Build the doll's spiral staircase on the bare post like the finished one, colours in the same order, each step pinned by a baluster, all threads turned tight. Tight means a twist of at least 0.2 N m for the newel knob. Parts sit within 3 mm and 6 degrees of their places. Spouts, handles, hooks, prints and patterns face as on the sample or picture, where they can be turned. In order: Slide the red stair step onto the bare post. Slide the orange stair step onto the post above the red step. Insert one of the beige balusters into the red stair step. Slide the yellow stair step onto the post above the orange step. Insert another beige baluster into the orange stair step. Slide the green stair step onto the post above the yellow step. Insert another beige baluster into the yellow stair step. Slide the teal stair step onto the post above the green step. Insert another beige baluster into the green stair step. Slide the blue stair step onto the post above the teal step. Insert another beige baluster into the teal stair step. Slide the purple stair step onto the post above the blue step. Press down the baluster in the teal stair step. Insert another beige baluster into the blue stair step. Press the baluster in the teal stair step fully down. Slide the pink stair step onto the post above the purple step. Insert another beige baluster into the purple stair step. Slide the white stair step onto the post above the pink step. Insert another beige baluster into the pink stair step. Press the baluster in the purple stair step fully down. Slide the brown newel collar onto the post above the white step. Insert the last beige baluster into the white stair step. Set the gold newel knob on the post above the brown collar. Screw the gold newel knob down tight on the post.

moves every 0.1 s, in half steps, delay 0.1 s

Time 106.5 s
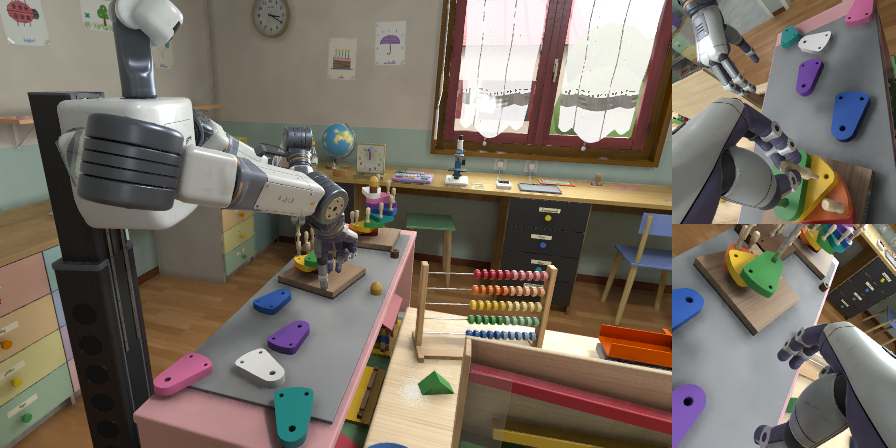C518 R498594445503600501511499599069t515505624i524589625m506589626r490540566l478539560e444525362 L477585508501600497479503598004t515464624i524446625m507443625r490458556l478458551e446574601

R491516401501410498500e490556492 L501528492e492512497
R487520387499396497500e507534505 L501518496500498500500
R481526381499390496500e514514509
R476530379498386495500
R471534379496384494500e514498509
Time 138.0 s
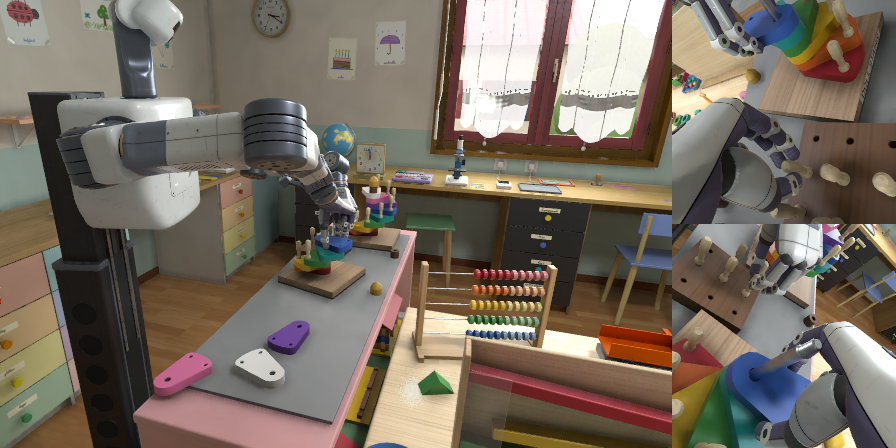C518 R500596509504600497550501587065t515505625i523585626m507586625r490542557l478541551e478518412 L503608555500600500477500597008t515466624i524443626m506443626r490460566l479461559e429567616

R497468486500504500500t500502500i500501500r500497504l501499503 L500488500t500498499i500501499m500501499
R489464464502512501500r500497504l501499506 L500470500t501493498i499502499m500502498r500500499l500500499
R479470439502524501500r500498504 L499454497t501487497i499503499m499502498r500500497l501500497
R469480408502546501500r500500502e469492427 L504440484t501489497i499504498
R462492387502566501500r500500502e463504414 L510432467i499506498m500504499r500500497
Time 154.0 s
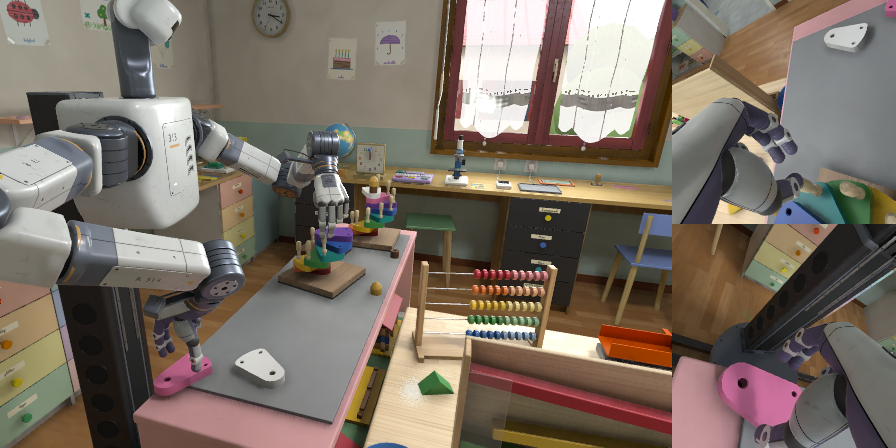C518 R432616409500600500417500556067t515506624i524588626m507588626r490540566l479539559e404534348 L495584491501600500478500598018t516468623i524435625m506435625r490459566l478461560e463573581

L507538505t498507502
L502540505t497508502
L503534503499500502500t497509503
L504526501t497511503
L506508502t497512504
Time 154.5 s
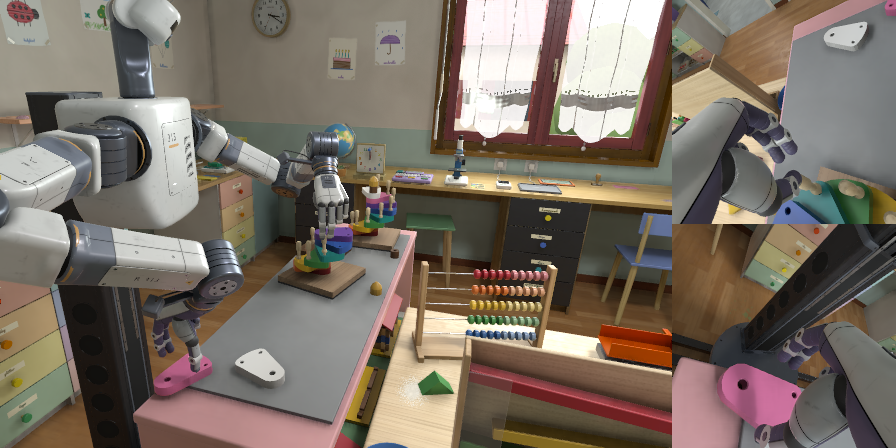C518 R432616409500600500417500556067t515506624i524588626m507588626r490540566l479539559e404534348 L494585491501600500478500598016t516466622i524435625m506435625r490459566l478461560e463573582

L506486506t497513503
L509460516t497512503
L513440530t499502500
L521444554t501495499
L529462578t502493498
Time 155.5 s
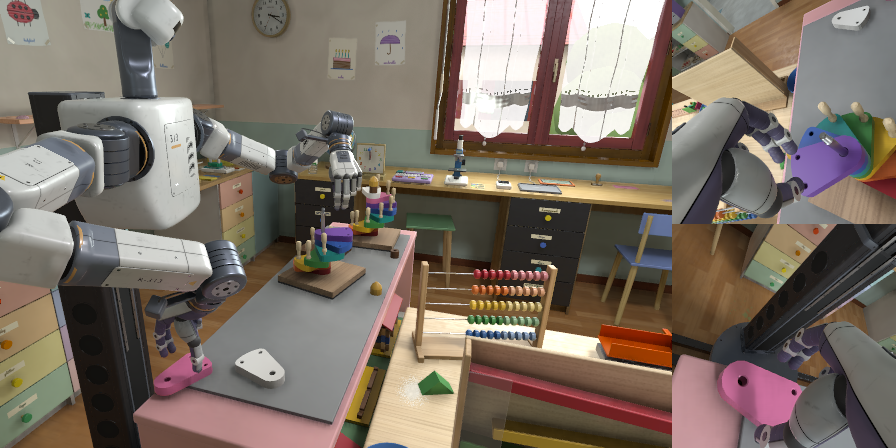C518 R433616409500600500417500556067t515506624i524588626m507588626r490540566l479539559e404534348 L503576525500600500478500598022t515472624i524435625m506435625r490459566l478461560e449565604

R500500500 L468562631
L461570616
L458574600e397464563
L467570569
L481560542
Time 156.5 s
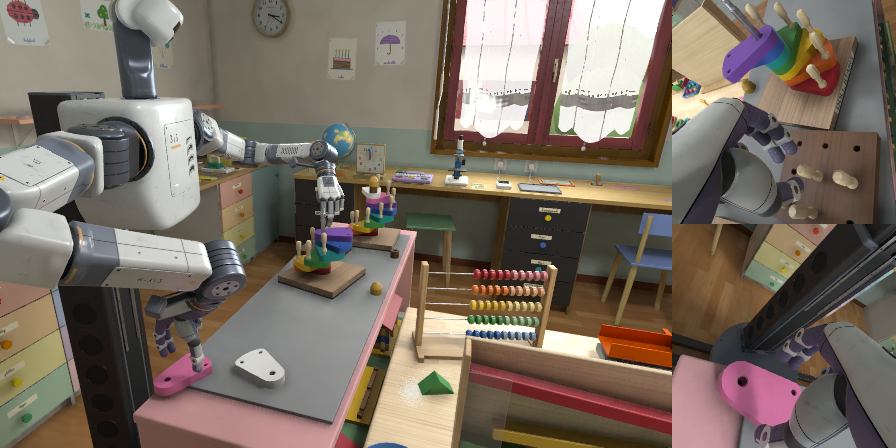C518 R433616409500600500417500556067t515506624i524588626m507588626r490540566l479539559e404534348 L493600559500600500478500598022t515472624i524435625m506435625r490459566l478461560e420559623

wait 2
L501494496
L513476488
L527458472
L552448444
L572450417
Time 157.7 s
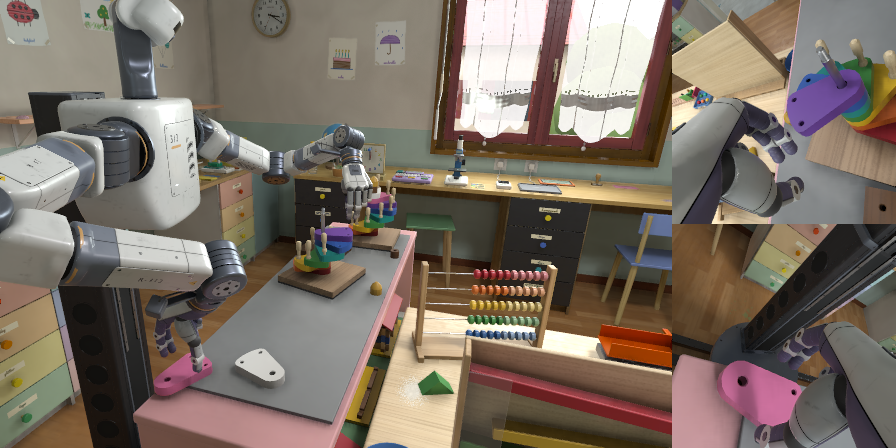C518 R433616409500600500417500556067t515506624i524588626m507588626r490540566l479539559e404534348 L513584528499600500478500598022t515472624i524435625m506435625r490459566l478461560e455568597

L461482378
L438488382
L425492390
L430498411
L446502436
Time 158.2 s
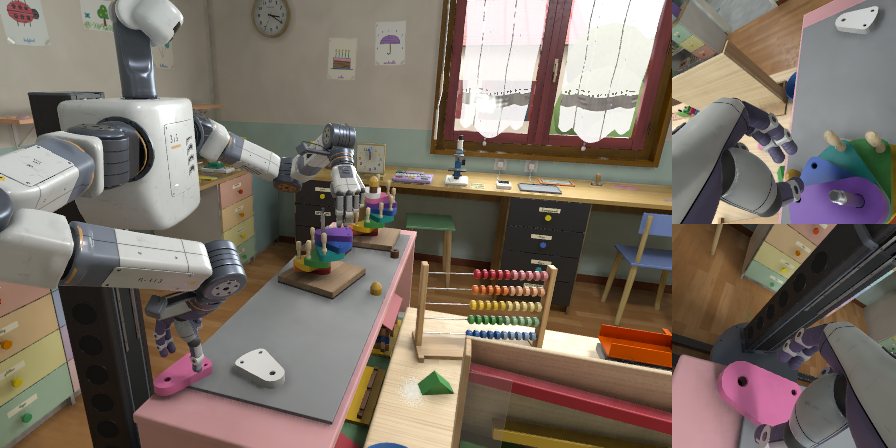C518 R433616409500600500417500556067t515506624i524588626m507588626r490540566l479539559e404534348 L501580498500600500478500598022t515472624i524435625m506435625r490459566l478461560e464571583

L470506466
L486506486
L497504497
hold
hold
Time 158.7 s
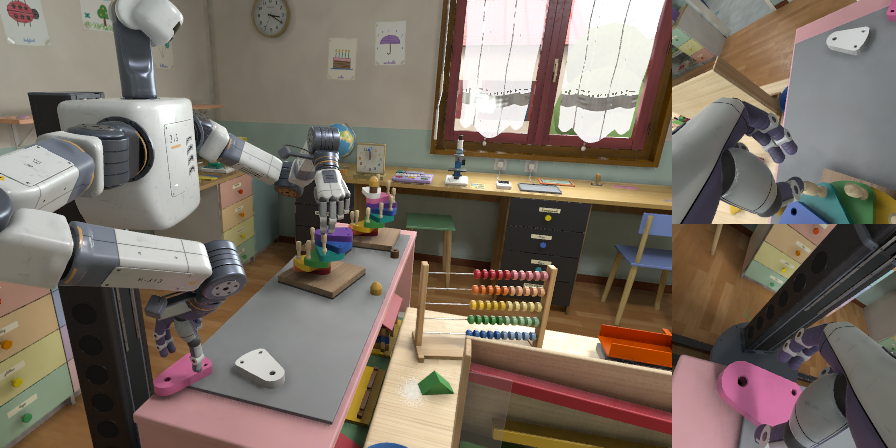C518 R433616409500600500417500556067t515506624i524588626m507588626r490540566l479539559e404534348 L495582491500600500478500598022t515472624i524435625m506435625r490459566l478461560e464573581

hold
hold
hold
L502500501
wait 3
L500508500
L500516500
L499518502
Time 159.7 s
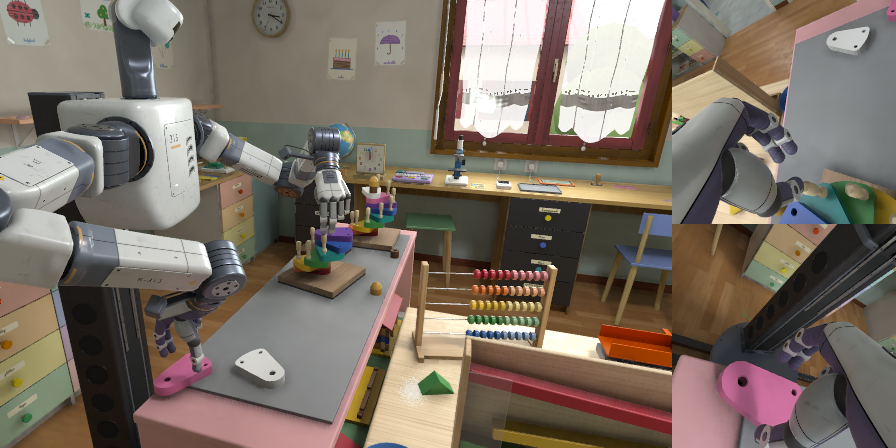C518 R433616409500600500417500556067t515506624i524588626m507588626r490540566l479539559e404534348 L495583491500600500478500598022t515472624i524435625m506435625r490459566l478461560e464573581

L502512501
L503506497
L504508495
L504512495
L503514497
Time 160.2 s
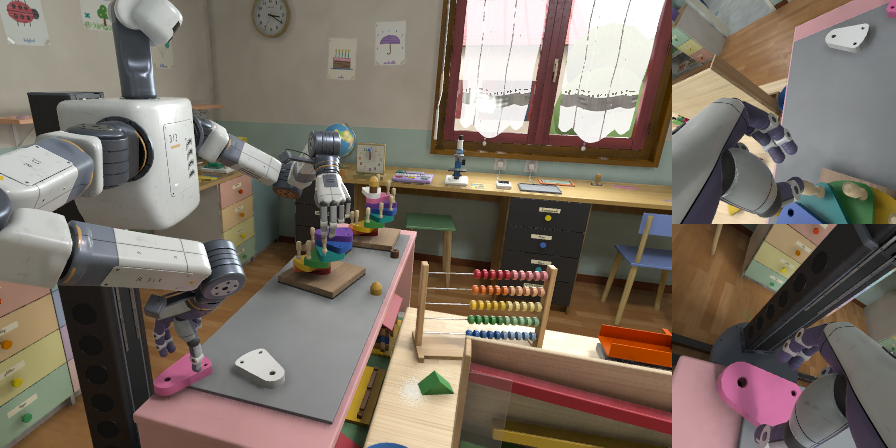C518 R433616409500600500417500556067t515506624i524588626m507588626r490540566l479539559e404534348 L496584491500600500478500598022t515472624i524435625m506435625r490459566l478461560e464574580

L502520501
L501524503
L501528503t499502501
L501532503
L501536503t499504502
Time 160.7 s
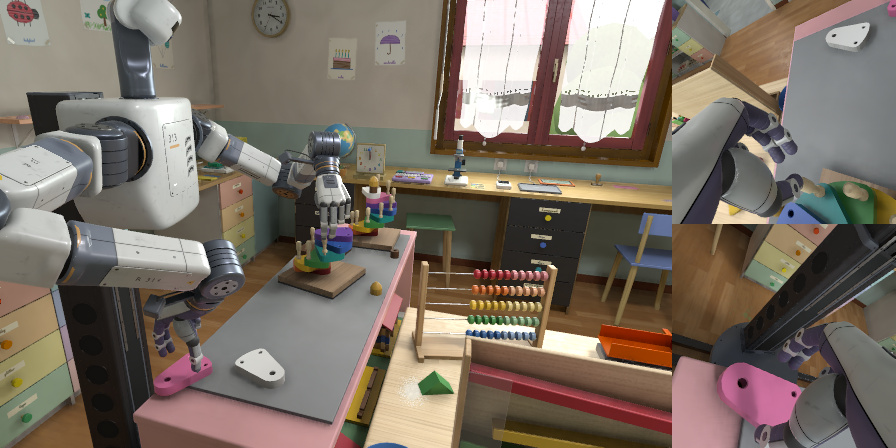C518 R432616409500600500417500556067t515506624i524588626m507588626r490540566l479539559e404534348 L495584491501600500478500598019t516469623i524435625m506435625r490459566l478461560e463574581

L503538503
Lt498506502
Lt498507503
Lt498508503
Lt497509503
Lt497510503
L504536501
L506530502t497511502
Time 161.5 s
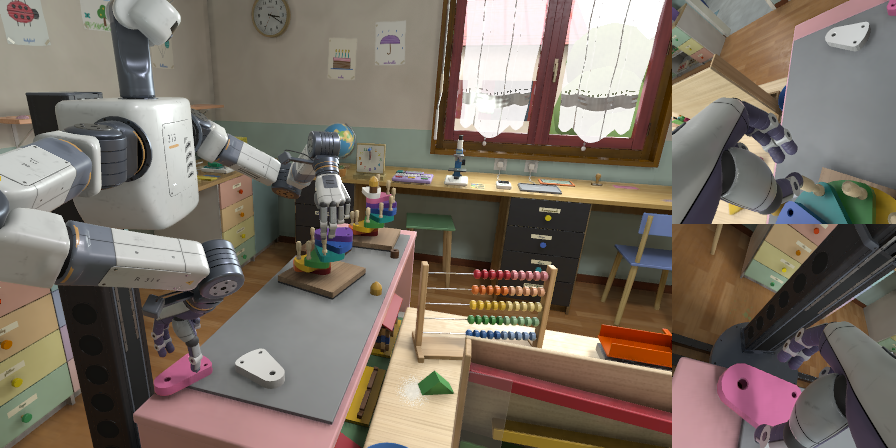C518 R432616409500600500417500556067t515506624i524588626m507588626r490540566l479539559e404534348 L495584491501600500478500598018t516468624i524435625m506435625r490459566l478461560e464574581

L508528503t497512502
L509528503
L509530505t496511502
L508534507t495511502
L506536506
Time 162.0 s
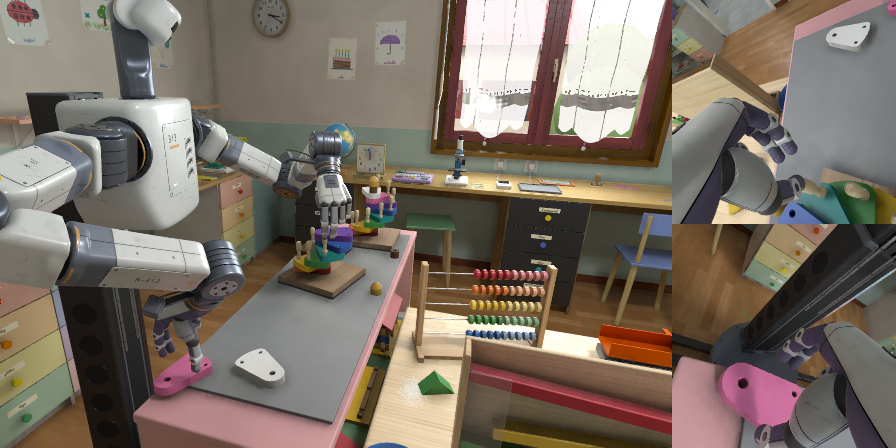C518 R432616409500600500417500556067t515506624i524588626m507588626r490540566l479539559e404534348 L496584491500600500478500598021t517471625i524435625m506435625r490459566l478461560e464574580

hold
hold
hold
L501528503t498507500
L501528503t498506500
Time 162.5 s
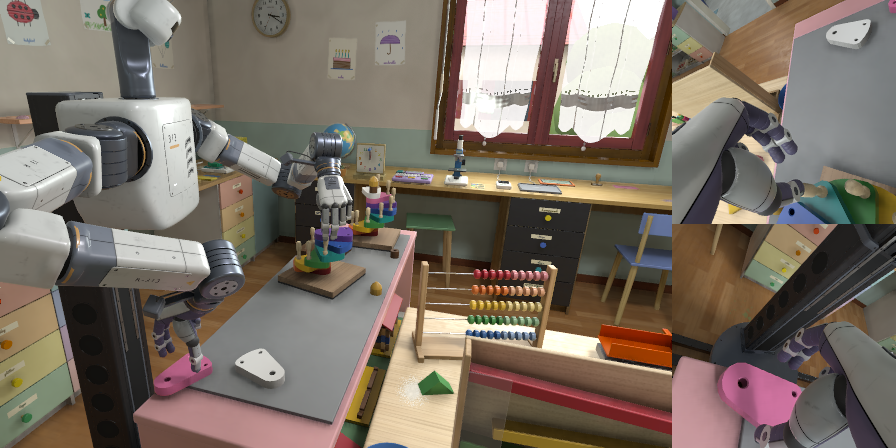C518 R432616409500600500417500556067t515506624i524588626m507588626r490540566l479539559e404534348 L496585491501600501478499597024t513474625i524435625m506435625r490459566l478461560e463574581

L499530502t499505500
L499530504
L499526502t500504501
L501518503t501504501
L501500503t501503501
L501478504t502503501
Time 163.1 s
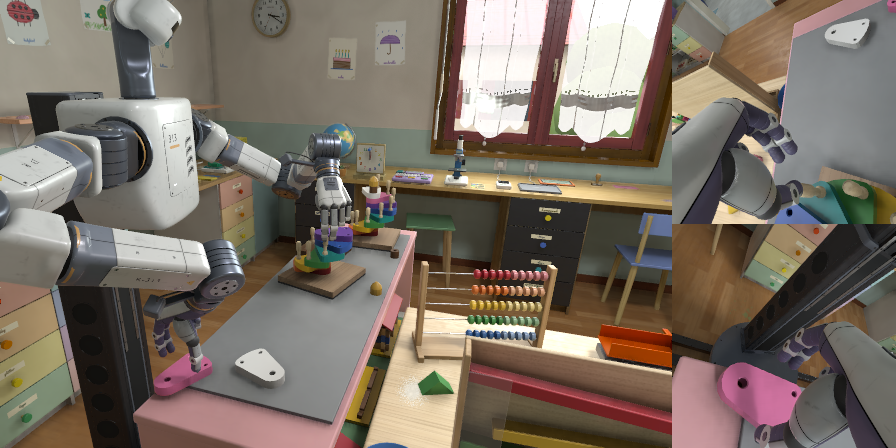C518 R433616409500600500417500556067t515506624i524588626m507588626r490540566l479539559e404534348 L496586491500600501478499598024t513474624i524435625m506435625r490459566l478461560e463574581

L503452514t502501501
L507438528t501496500
L516450550t501495499
L529468574
L535494604
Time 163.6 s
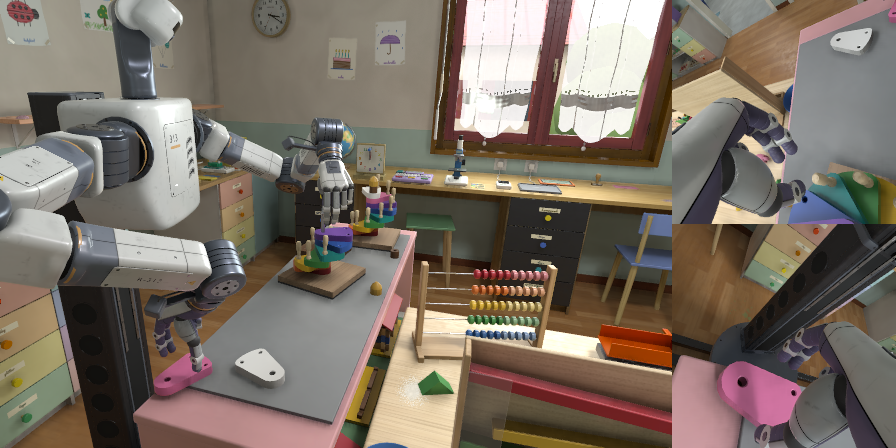C518 R433616409500600500417500556067t515506624i524588626m507588626r490540566l479539559e404534348 L498575498500600500478500598023t515473625i524435625m506435625r490459566l478461560e464568586

L534512625
L521532637
L506542638
L487556638
L472562630
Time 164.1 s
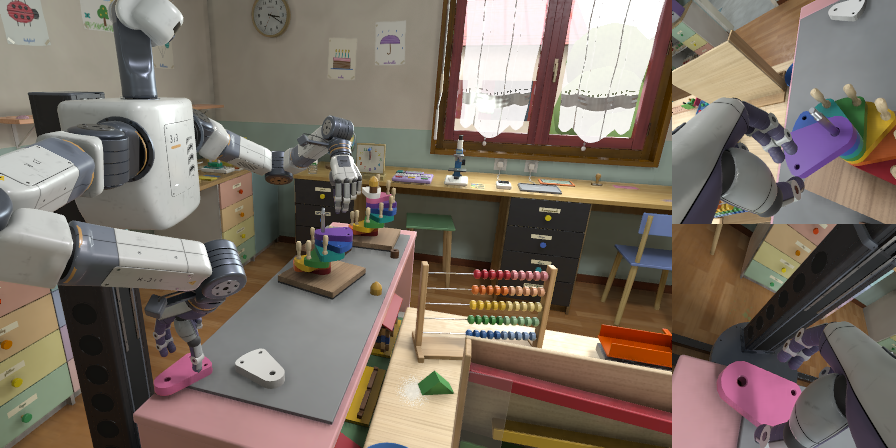C518 R433616409500600500417500556067t515506624i524588626m507588626r490540566l479539559e404534348 L503580531500600500478500598022t515472624i524435625m506435625r490459566l478461560e444567608

L459566619
L458566604
L463562578
L475552551
L489534526
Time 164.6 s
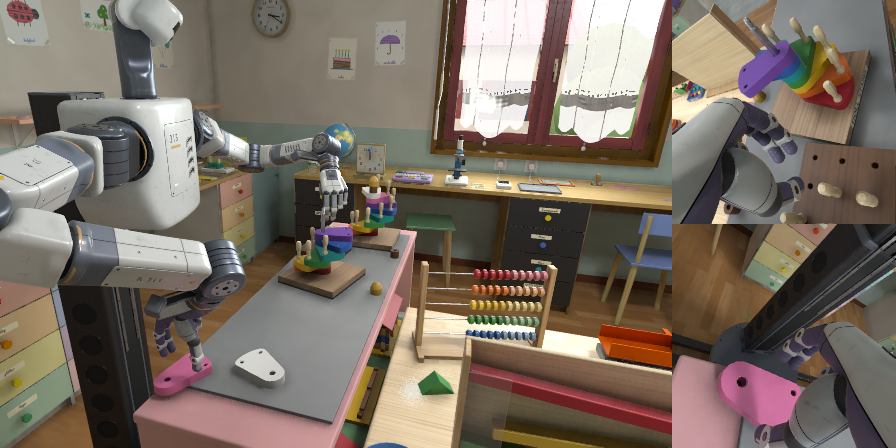C518 R433616409500600500417500556067t515506624i524588626m507588626r490540566l479539559e404534348 L494596557500600500478500598022t515472624i524435625m506435625r490459566l478461560e421561621

L497518509
L499508502
hold
hold
hold
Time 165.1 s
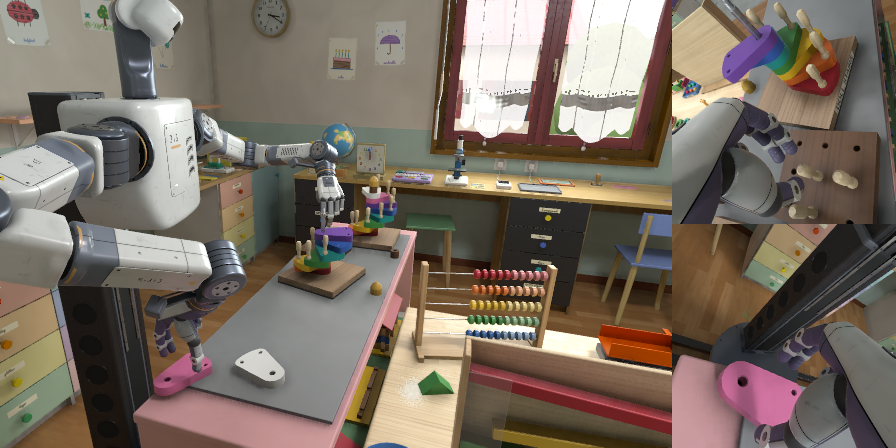C518 R433616409500600500417500556067t515506624i524588626m507588626r490540566l479539559e404534348 L493600559500600500478500598022t515472624i524435625m506435625r490459566l478461560e420560622

L500506500
L500514500
L500530500
L501540498
L501536498
L500522500
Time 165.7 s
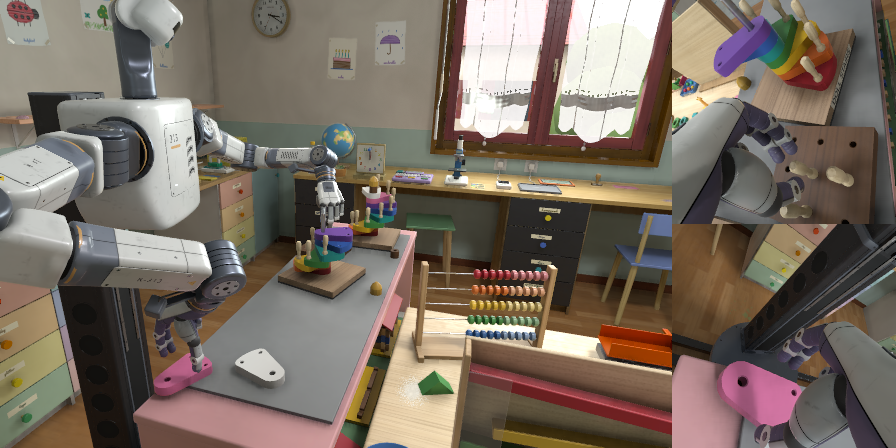C518 R433616409500600500417500556067t515506624i524588626m507588626r490540566l479539559e404534348 L493606559500600500478500598022t515472624i524435625m506435625r490459566l478461560e419563621

hold
L500502500
hold
hold
Lt500496500i500505500m500504500
hold
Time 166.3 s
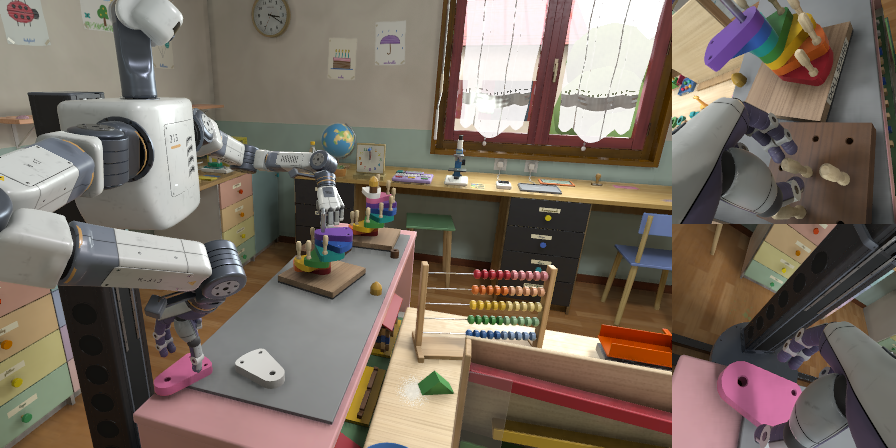C518 R433616409500600500417500556067t515506624i524588626m507588626r490540566l479539559e404534348 L493608559500600500478500598021t515472624i524435625m506435625r490459566l478461560e419563621

L500500500500498500500i500505500m500504500
Lt500496500i500505500m500504500
L500500500500498500500i500505500m500504500
Lt500496500i500505500m500504500
L500494500t500496500i500505500m500504500
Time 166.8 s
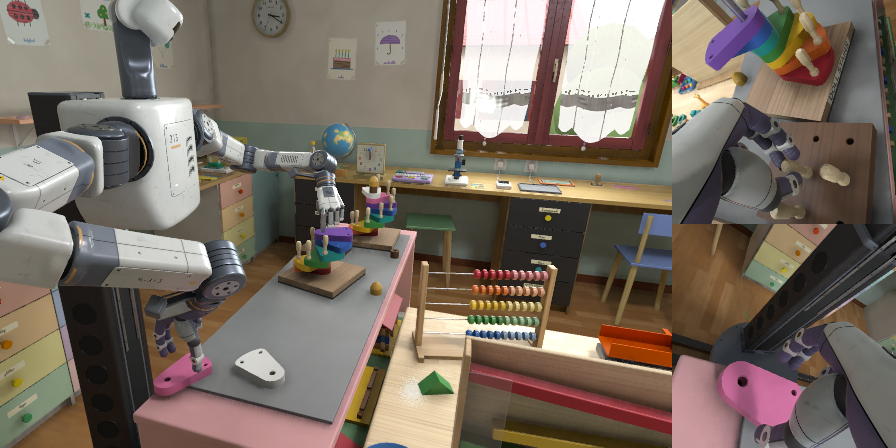C518 R433616409500600500417500556067t515506624i524588626m507588626r490540566l479539559e404534348 L493608559500600500477500597009t515466624i524443626m506442625r490459566l478461560e419563621

L500486500t500501500i500501500m500505500
L500464500t500497499i499502499m500501499
L501440498t501492497i498504498m500501498r500500499l501500498
L503406486t501488496i499505498m500501498r500500497
L505384468t501491498i499504499l501500497
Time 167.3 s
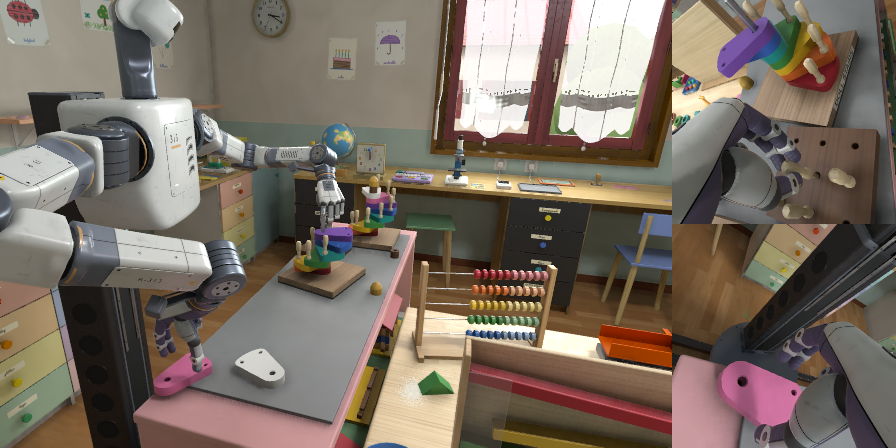C518 R433616409500600500417500556067t515506624i524588626m507588626r490540566l479539559e404534348 L493599559500600500477500597006t515465624i524445625m506444625r490459565l479461559e421560622

L511382440m500503499r500500497
L516394414498502499500i499505498r500500497l501500497
L521414388t501492498m500504499
L525432371497500501500r500500497l500500498
L526454356497500501500t501491497r500500497l500500498
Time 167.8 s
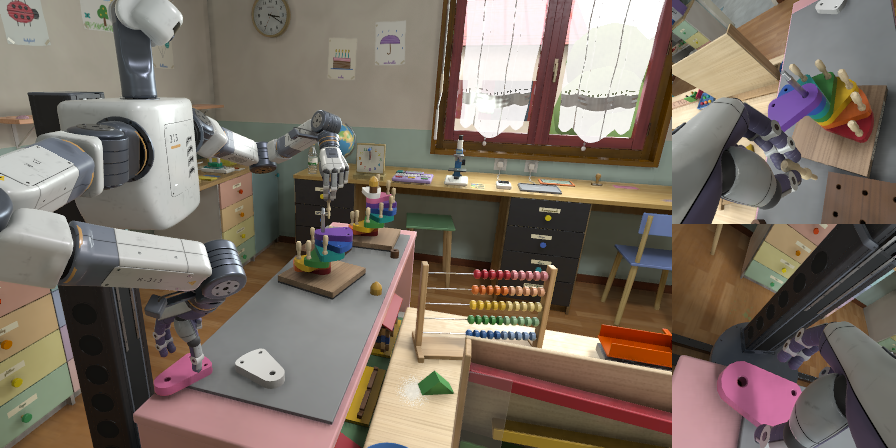C518 R433616409500600500417500556067t515506624i524588626m507588626r490540566l479539559e404534348 L497572539501600499477501597005t515464624i524445625m506444625r491460561l480461555e445562610

L526474350i498505498l500500498
L524502362498500499500t502490497m499504498r499499498l500499498
L521522382i498506498m499505498r499499498l500499498
L514538418
L509546450m500504498r500499499l500499499
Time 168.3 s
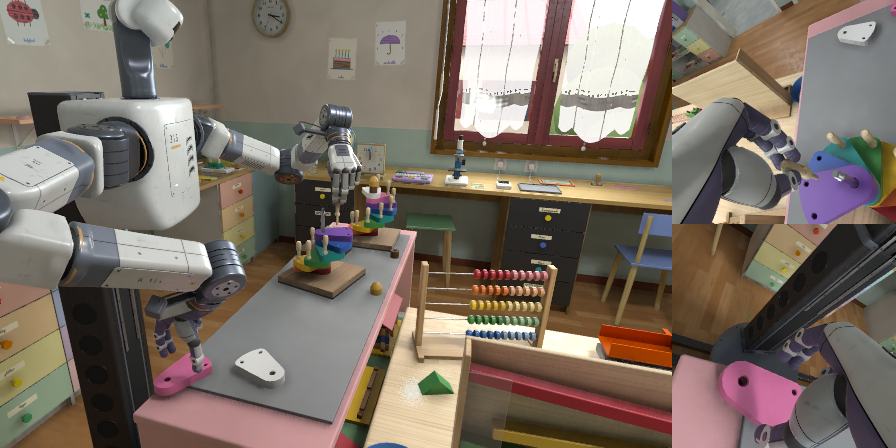C518 R433616409500600500417500556067t515506624i524588626m507588626r490540566l479539559e404534348 L503570505500600498477502597005t515464624i524444625m506444625r490459557l479460552e464566587

L506538479496500499500
L502524494
L500510500r500498499
hold
hold
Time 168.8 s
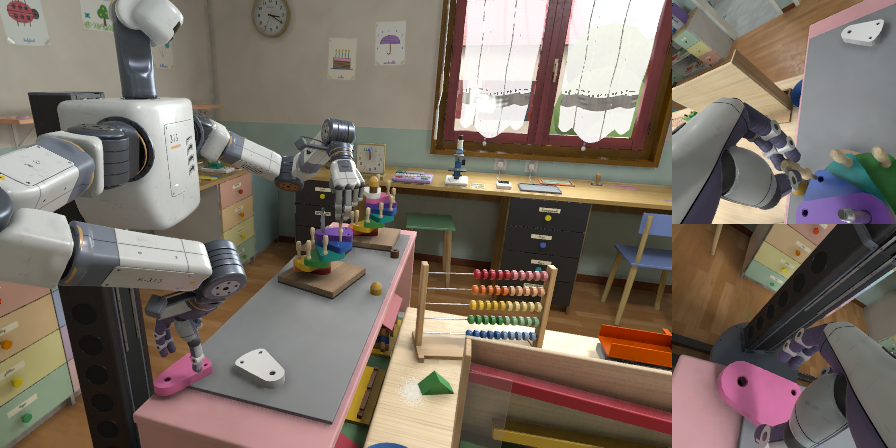C518 R433616409500600500417500556067t515506624i524588626m507588626r490540566l479539559e404534348 L504577500501600497477503597005t515464624i524444626m506444625r490458556l478459551e463569586

hold
R500506500 L500504500502502501500
R500512500 L500510500501502503500
R500526500 L501516498501500503500
R500536500 L500522500
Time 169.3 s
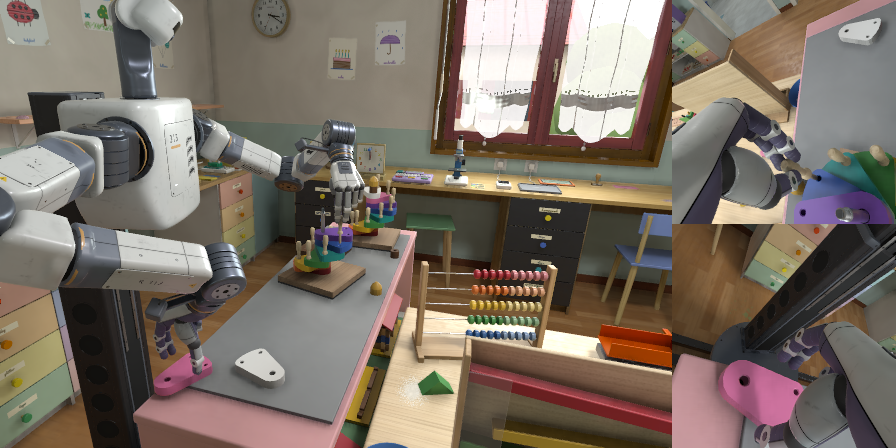C518 R433619409500600500417500556067t515506624i524588626m507588626r490540566l479539559e405534348 L504579500499600498478502598005t515464624i524444626m506444625r490457556l478459551e463569586

R500532500 L500524500
R500518500 L500524500
R500508500 L500522500
L500520500
hold
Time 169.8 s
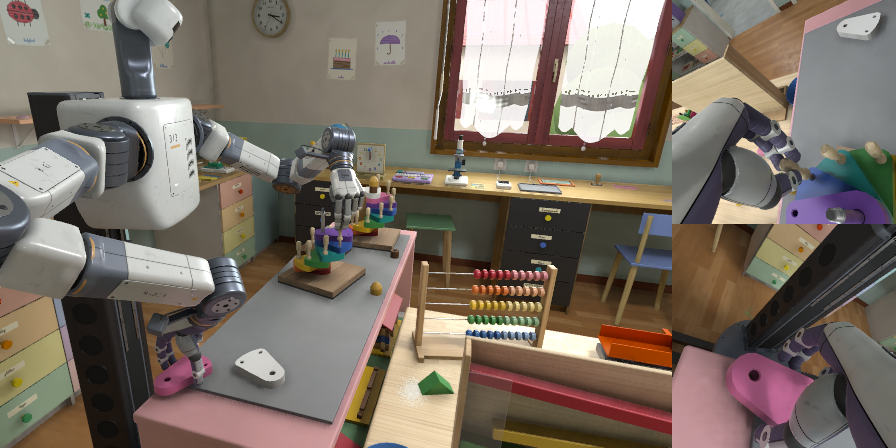C518 R433623409500600500417500556067t515506624i524588626m507588626r490540566l479539559e407536348 L504583500500600497478502597005t516464624i524444625m506445624r490457556l478459551e462571586

L501510503t500490496
hold
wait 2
Lt500495499i499503499m500501500
Lt500500501i500501500m500501500
L500506500502502501500t500502500i500498500m500498500
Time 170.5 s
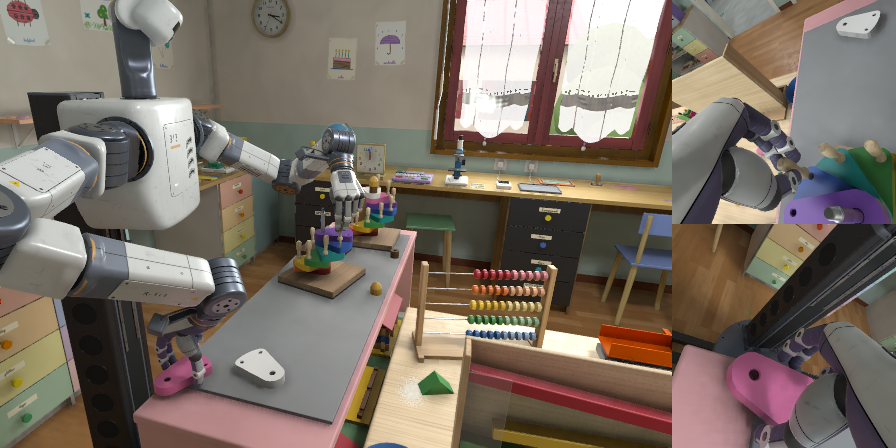C518 R433623409500600500417500556067t515506624i524588626m507588626r490540566l479539559e407536348 L504583500500600497478502597005t516464624i524444626m506445624r490457556l478459551e461572586

L500502500t500504500i500496500m500496500
L500482500t500506499i500491499m500492500r500501502l500501502
L500462500t500507500i500491500m500492501r500503503l500501504
L501452492t500503500i500494500r500501505l500501503
L504456484i500498500r500501503l501501505
